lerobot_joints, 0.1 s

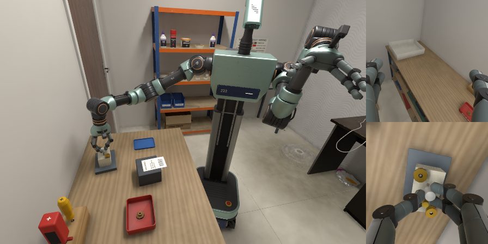R joints 24 55 64 48 -94 21, 474 -649 115, 5 -5 -100, 74 -67 7, 6, tips 0 -10 146, 12 13 147, -12 12 146. L joints 63 -16 113 -2 -104 90, 635 117 606, 92 -24 -31, -21 -97 12, 126, tips 0 75 145, 12 -74 147, -12 -74 147. Torso joints 752. Base. Camera 1101 -140 724, -84 -14 -52, -19 98 5
{"right_j1.pos": 24.2, "right_j2.pos": 55.2, "right_j3.pos": 64.0, "right_j4.pos": 47.8, "right_j5.pos": -94.0, "right_j6.pos": 20.8, "right_grip.pos": 5, "right_thumb_x.pos": 0.0, "right_thumb_y.pos": -10.4, "right_thumb_z.pos": 145.6, "right_index_x.pos": 11.5, "right_index_y.pos": 13.4, "right_index_z.pos": 146.7, "right_middle_x.pos": -11.5, "right_middle_y.pos": 11.8, "right_middle_z.pos": 146.0, "left_j1.pos": 63.2, "left_j2.pos": -15.8, "left_j3.pos": 112.5, "left_j4.pos": -1.8, "left_j5.pos": -104.2, "left_j6.pos": 89.8, "left_grip.pos": 100, "left_thumb_x.pos": 0.0, "left_thumb_y.pos": 75.1, "left_thumb_z.pos": 145.4, "left_index_x.pos": 11.5, "left_index_y.pos": -74.1, "left_index_z.pos": 146.5, "left_middle_x.pos": -11.5, "left_middle_y.pos": -74.1, "left_middle_z.pos": 146.5, "t1.pos": 751.6, "forward.pos": 0.0, "left.pos": 0.0, "turn_left.pos": 0.0}

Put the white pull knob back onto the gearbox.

{"right_j1.pos": 24.5, "right_j2.pos": 54.7, "right_j3.pos": 63.4, "right_j4.pos": 47.2, "right_j5.pos": -93.6, "right_j6.pos": 20.5, "right_grip.pos": 0, "right_thumb_x.pos": 0.0, "right_thumb_y.pos": -4.6, "right_thumb_z.pos": 143.4, "right_index_x.pos": 11.5, "right_index_y.pos": 7.5, "right_index_z.pos": 144.8, "right_middle_x.pos": -11.5, "right_middle_y.pos": 8.2, "right_middle_z.pos": 144.6, "left_j1.pos": 63.2, "left_j2.pos": -15.8, "left_j3.pos": 112.5, "left_j4.pos": -1.7, "left_j5.pos": -104.2, "left_j6.pos": 89.9, "left_grip.pos": 100, "left_thumb_x.pos": 0.0, "left_thumb_y.pos": 75.2, "left_thumb_z.pos": 145.4, "left_index_x.pos": 11.5, "left_index_y.pos": -74.1, "left_index_z.pos": 146.5, "left_middle_x.pos": -11.5, "left_middle_y.pos": -74.1, "left_middle_z.pos": 146.5, "t1.pos": 751.6, "forward.pos": 0.0, "left.pos": 0.1, "turn_left.pos": 0.0}
